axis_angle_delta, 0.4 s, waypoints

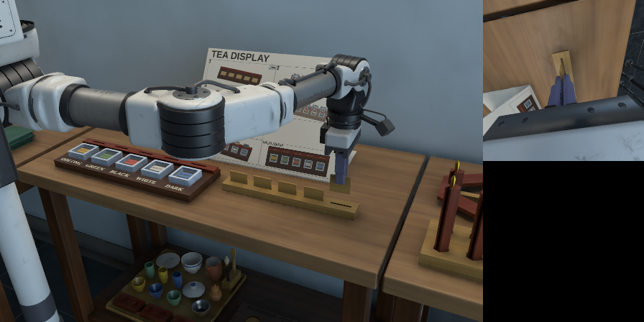R 670 -424 888, 0 0 -100, -98 -20 0, 3. Base. Camera -128 -781 1377, 70 54 -46, 59 -80 -4

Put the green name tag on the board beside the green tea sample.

position: -0.9 8.0 2.0; rotation: 0.01 0.01 1.00 24.9; gripper: 0.0
base: 0.0 0.0 0.0
